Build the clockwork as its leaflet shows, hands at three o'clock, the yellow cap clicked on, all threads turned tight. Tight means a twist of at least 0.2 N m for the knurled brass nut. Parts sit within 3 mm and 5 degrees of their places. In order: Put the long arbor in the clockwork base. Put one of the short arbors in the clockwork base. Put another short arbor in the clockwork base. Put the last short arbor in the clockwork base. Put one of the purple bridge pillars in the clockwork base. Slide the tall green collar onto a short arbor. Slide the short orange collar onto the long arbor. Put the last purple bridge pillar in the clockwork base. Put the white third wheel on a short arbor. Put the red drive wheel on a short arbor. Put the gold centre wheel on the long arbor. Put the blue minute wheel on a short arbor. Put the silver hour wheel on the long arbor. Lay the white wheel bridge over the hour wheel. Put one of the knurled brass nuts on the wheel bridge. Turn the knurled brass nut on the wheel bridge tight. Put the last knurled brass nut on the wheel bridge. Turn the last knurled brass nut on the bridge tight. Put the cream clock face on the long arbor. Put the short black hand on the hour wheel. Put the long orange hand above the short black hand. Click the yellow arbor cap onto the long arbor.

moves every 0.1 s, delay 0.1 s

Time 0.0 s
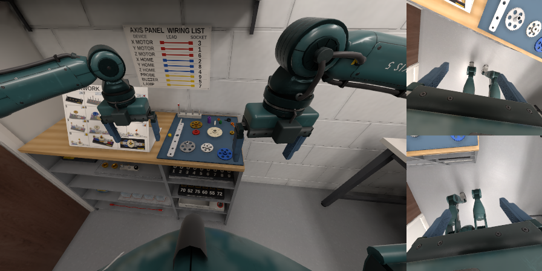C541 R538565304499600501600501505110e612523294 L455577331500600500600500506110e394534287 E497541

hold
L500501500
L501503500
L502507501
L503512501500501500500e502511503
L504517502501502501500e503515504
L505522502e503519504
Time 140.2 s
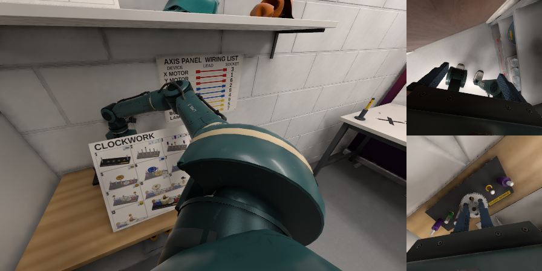C534 R418615375499600500600501498022e489539356 L433666222492599509517493598110e465615147 E428534

R500507499
R500509500
R500514500
R501518500
R500521500
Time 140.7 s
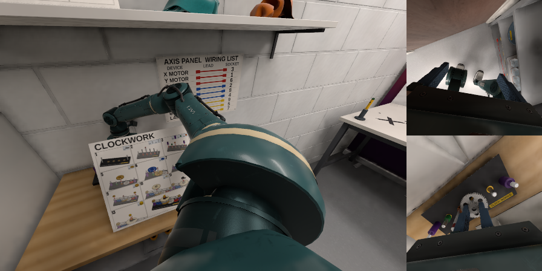C534 R418620375499600500600501498022e488541356 L433666222492599509517493598110e465615147 E428534

R500521500
R500515500
R500508500
R500503500
R500502500
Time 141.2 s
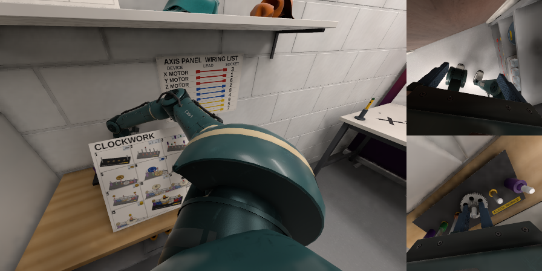C534 R418627375499600500600501498022e486545355 L433666222492599509517493598110e465615147 E428534

hold
hold
R500502500500500500513
hold
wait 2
R500495500
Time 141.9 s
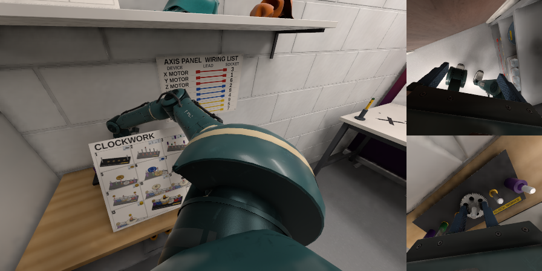C534 R418627375499600500600501498035e486545355 L433666222492599509517493598110e465615147 E428534

R500485500
R500473500
R500465500e506482502
R500462500
R500461500
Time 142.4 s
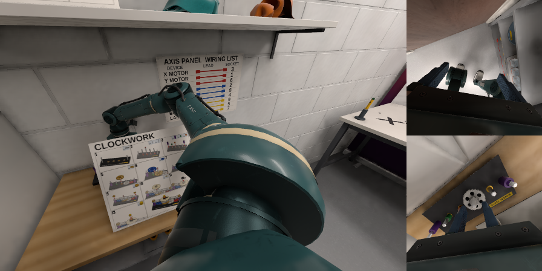C534 R418616375499600500600501498035e488541356 L433666222492599509517493598110e465615147 E428534

R508465503500501500496
R521470509500502500500
R536479515500503499500
R546486519500504499500
R552491521499504500500
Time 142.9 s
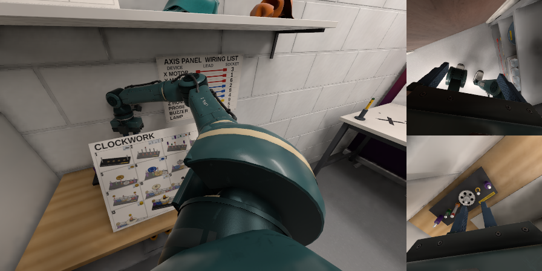C534 R426601378499600500600501496031e499535359 L433666222492599509517493598110e465615147 E428534

R554493522499504500500
R554495523500504500500
R554496522500504500500
R554496522500504499500
R554496522500504499500
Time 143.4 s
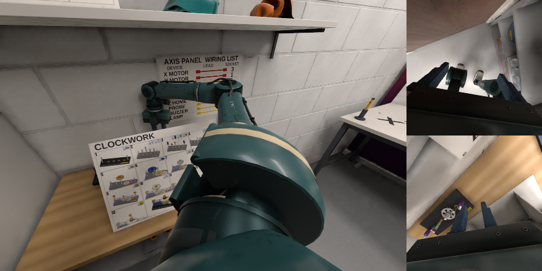C534 R457597390498600500599502488031e525540361 L433666222492599509517493598110e465615147 E428534

R554497522500505499500
R554498522500504500500
R554500522500504500500e530519489
R554503521500504499500e527520489
R554507518500504499500
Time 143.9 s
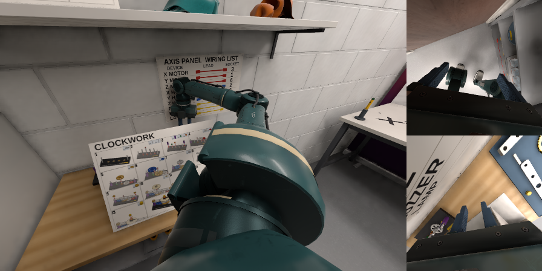C534 R485597402498600500598502480031e544548357 L433666222492599509517493598110e465615147 E428534

R556510515500504499500
R556513511500505500500
R556515508500505500500e526517482
R556517504500504499500e525518480
R554518501500504499500
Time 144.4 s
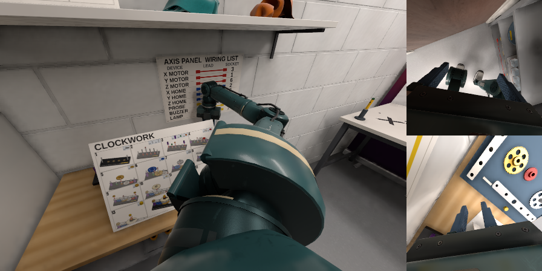C534 R514603408498600500596502472031e558558349 L433666222492599509517493598110e465615147 E428534

R554518497500504500500
R555518493500504500500
R555519489500504500500e524513473
R553520487500504499500e522513472
R548521486500504499500
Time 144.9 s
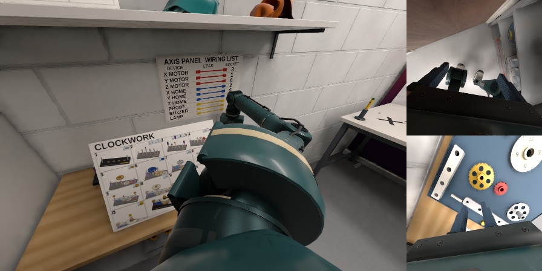C534 R543613405498600500594502466031e571565337 L433666222492599509517493598110e465615147 E428534

R544521485500504499500
R533520488501503500500
R520518493500502500500
R510514497
R504507499
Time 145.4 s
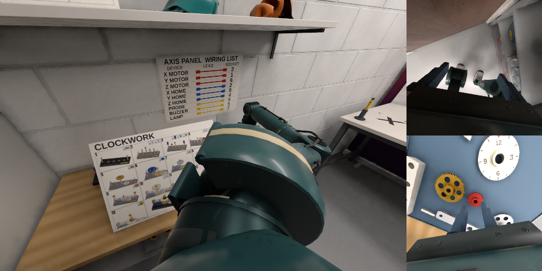C534 R560623399499600500592501461031e578569326 L433666222492599509517493598110e465615147 E428534

hold
hold
hold
hold
R499507500
R500514500
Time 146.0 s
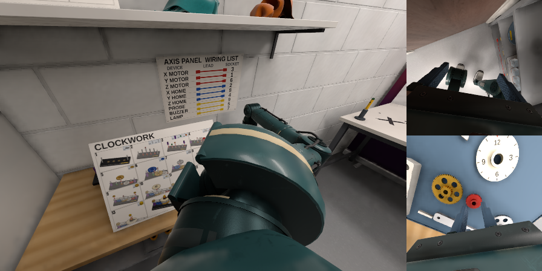C534 R561624399499600500592501461031e578569326 L433666222492599509517493598110e465615147 E428534

R500517500
R500516500
R500510500
hold
hold
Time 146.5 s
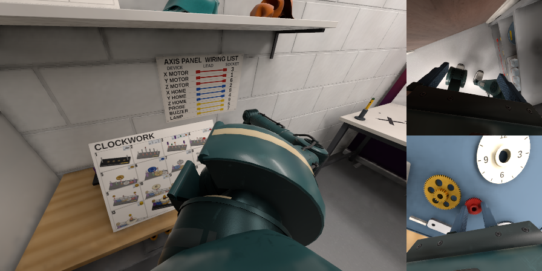C534 R560631399499600500592501461031e577571326 L433666222492599509517493598110e465615147 E428534

R500500500501501500469
hold
R500500500500500500500
hold
hold
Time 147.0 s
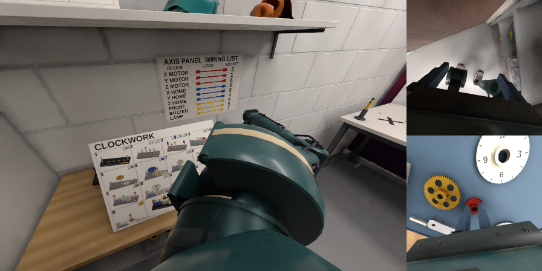C534 R560631399499600500592501460017e578571325 L433666222492599509517493598110e465615147 E428534

hold
R500490500
R499479501e501496501
R494471507500503500500
R486469514500506500500
R472473520500507500500
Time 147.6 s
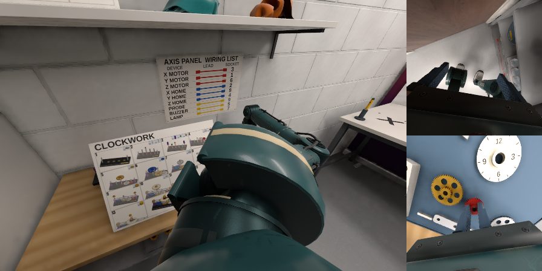C534 R560624400499600501591501459017e577570327 L433666222492599509517493598110e465615147 E428534

R459478522500508500500
R451481518500508500500
R448481511500509500500
R446481504500509500500e479497520
R446482499500509500500e480496518
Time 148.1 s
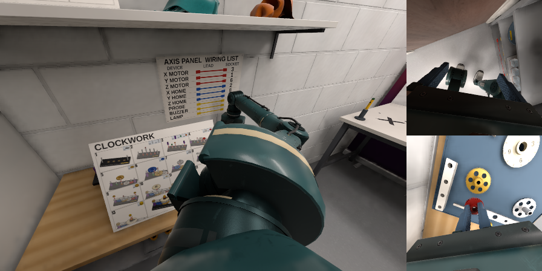C534 R539612409499600500584501446017e568564339 L433666222492599509517493598110e465615147 E428534

R446481496500508500500e481493517
R447482493500508500500
R446482491500509501500
R446483489500509501500
R446485487500508501500
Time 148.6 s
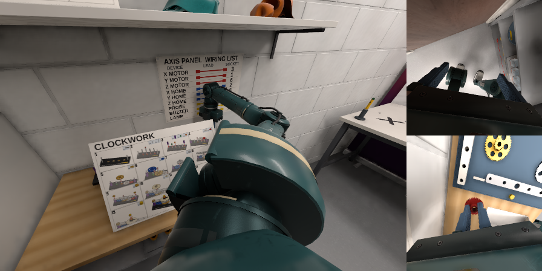C534 R514603407500600500576501435017e558560349 L433666222492599509517493598110e465615147 E428534

R446488486500508500500
R446492485500509500500
R446495484500509500500
R446499483500509501500
R447502482500509501500
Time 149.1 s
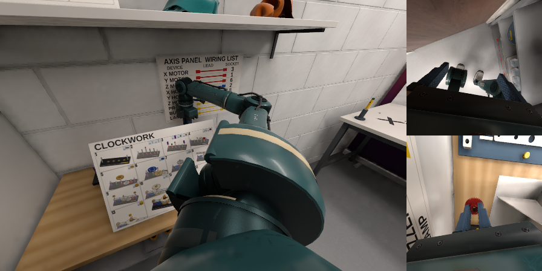C534 R483596399500600500564500423017e545550357 L433666222492599509517493598110e465615147 E428534

R447506482500509501500
R447508481500508501500
R447509481500508501500
R447509480500509500500
R449511480500509500500e452487500
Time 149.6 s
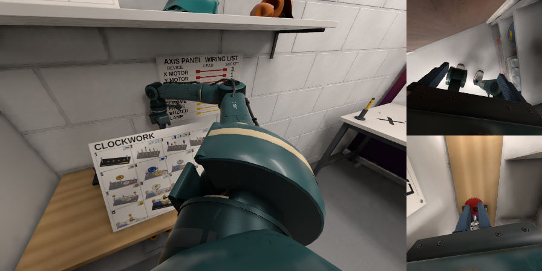C534 R455599390499600500551501414017e525539361 L433666222492599509517493598110e465615147 E428534

R450514480500508501500e452489497
R458518483500507501500
R467522487500507501500
R482525494
R493525498
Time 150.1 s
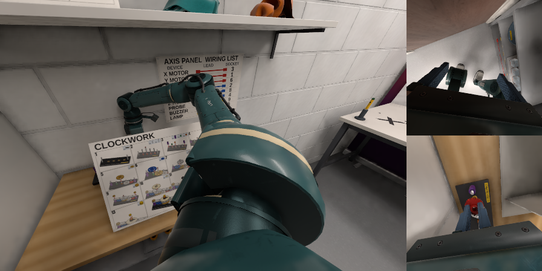C534 R432607380499600500538500408017e503536360 L433666222492599509517493598110e465615147 E428534

R500516500
hold
hold
hold
R500502501
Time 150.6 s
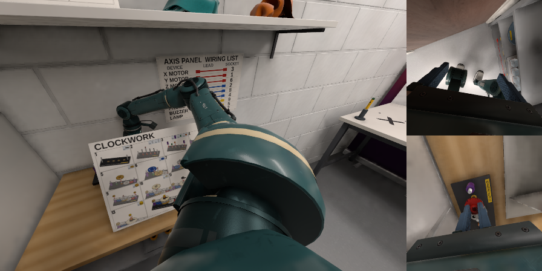C534 R430614380499600500537500407017e500538360 L433666222492599509517493598110e465615147 E428534

R500505500
R500507500
R500508500
R499513500
R499519499
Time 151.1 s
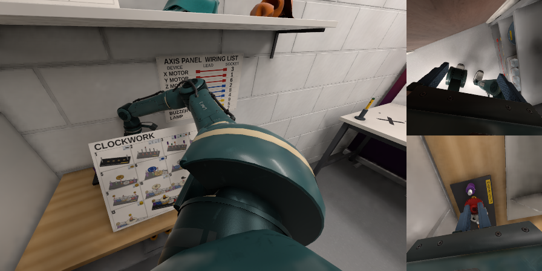C534 R430617380499600500537500407017e499539359 L433666222492599509517493598110e465615147 E428534

R500522499
R500520500
R501515501
R500509500
R500504500
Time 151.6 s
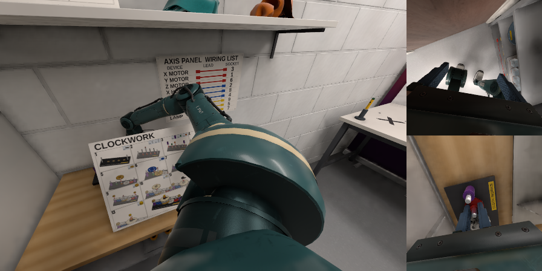C534 R430626380499600500537500407017e497543359 L433666222492599509517493598110e465615147 E428534

hold
hold
R500502500500500499510
hold
R500502500500500500500
